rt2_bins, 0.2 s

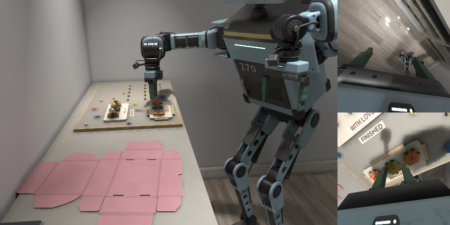R 498 -265 92, -1 0 -100, -71 -70 1, 40. L 450 395 213, 0 0 -100, 0 -100 0, 110. Base. Camera 1199 937 491, -52 -79 -33, -83 55 -2

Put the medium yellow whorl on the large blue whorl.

0 131 135 128 128 128 128 171 128 128 128 128 128 128 0 128 128 128
